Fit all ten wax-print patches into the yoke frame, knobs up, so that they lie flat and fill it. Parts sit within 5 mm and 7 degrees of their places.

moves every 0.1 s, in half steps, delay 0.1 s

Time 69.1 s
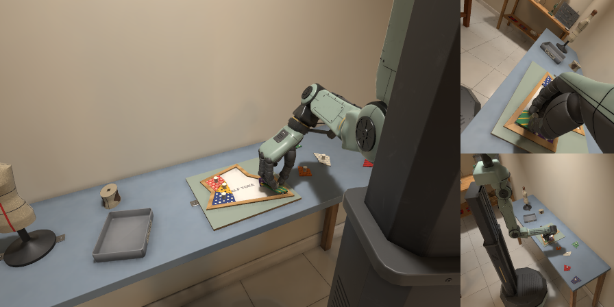C530 R531625425500600500405500468004t519545649i531570650m508565650r487548577e565551355

R500504502
R500506502
R500508502i500498500
R502508502t500501500i500499500
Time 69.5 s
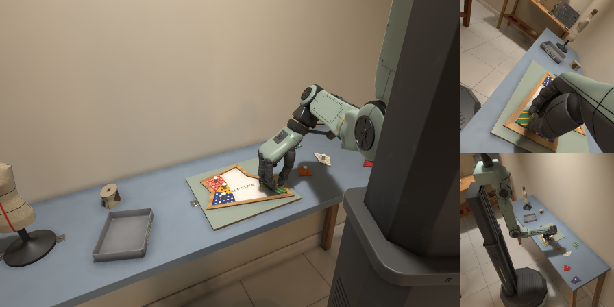C530 R531626425500600500405500468004t519545649i531570650m508565650r487548577e565551356

R502506502t500499500i500501500
R502504500m500501500
R502504500t500499500i500501500m500502500
Rt500498500i500501500m500502500
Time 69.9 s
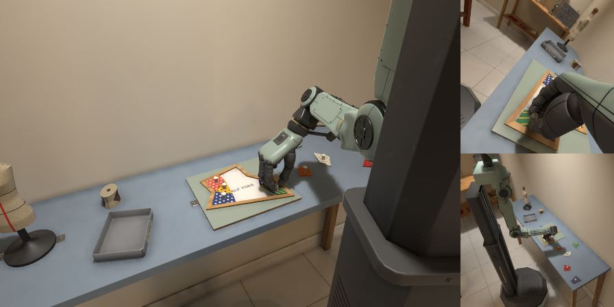C530 R532627425500600500405500468006t519544649i531572651m508566650r487548577e565551357

R500498500t500496500i500503500m500504500
R500496500t500494500i499506499m500509500r500500501
R500496500i499506499r500500502
Ri500502500m500504500
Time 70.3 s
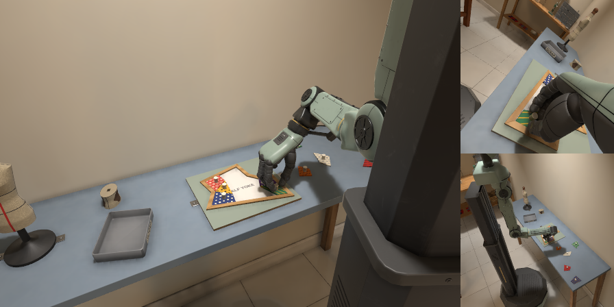C530 R532627425500600500405500468016t519539649i530576650m508573650r487548578e565551356

Ri500499500
Ri500497500r500500501
Ri500497500
R500496500t500498500i501500500m500502500
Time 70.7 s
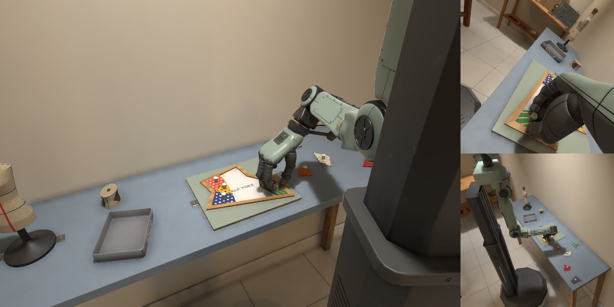C530 R532627425500600500405500468019t519538649i530575650m508575650r487548579e565551356

R500482500i500501500
R504468500
R523462508500508500500
R545464516500516500500
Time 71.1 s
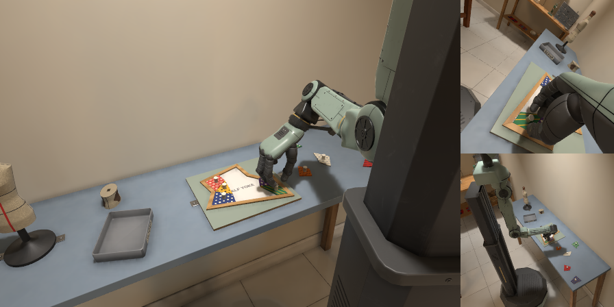C530 R533622426500600500405500469022t519536649i530576650m508577650r487548580e565551356

R572472526498526500500
R593484534498536500500
R607494538500540498500
R611498538500540498500
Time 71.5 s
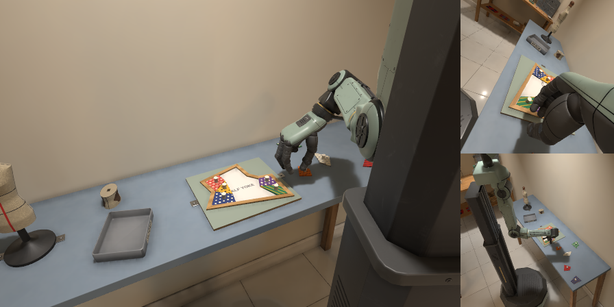C530 R550617432499600500400499491022t519536649i530576650m508577650r487548580e565551356

R613500540500542498500
R613502540500542496500
R611502540498542496500
R613500542498542498500
